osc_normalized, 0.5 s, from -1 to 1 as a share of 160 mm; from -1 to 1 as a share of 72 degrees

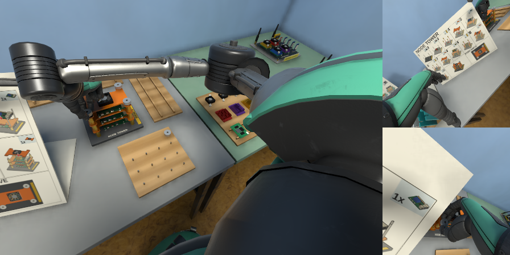R 507 -123 120, 3 -1 -100, 82 -57 3, 14, tips 15 32 124, 23 61 125, 6 62 125, -10 43 57, -22 41 51. L 383 371 214, 0 0 -100, -88 48 0, 96, tips 15 12 123, 21 -106 124, 4 -106 125, -13 -107 122, -28 -104 102. Base. Head -46 46. Camera 111 -58 484, 39 -50 -78, -71 -70 9

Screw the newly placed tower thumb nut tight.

[0.004, -0.008, 0.034, 0.000, 0.005, 0.548, 0.59, -0.016, -0.079, 0.018, 0.003, 0.038, 0.006, 0.000, 0.043, 0.010, 0.001, -0.007, 0.007, -0.002, 0.000, 0.009, 0.000, 0.000, 0.000, 0.000, 0.000, 0.000, -1.00, 0.000, 0.000, 0.000, 0.000, 0.000, 0.000, 0.000, 0.000, 0.000, 0.000, 0.000, 0.000, 0.000, 0.000, 0.000, 0.000, 0.000, 0.000, 0.000, 0.000]
